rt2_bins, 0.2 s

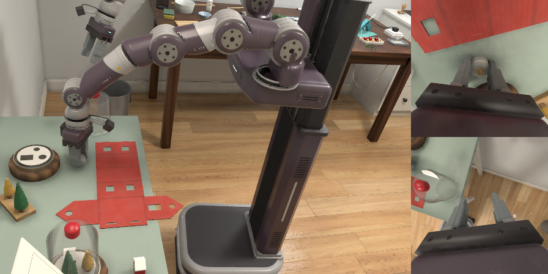R 611 -133 184, 33 24 -91, 59 -81 0, 50. L 600 213 15, 0 0 -100, 29 96 0, 36. Base. Camera 429 1165 800, -16 -80 -57, -98 10 15

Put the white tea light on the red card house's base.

0 128 128 128 128 128 128 119 128 128 139 128 128 128 183 128 128 128
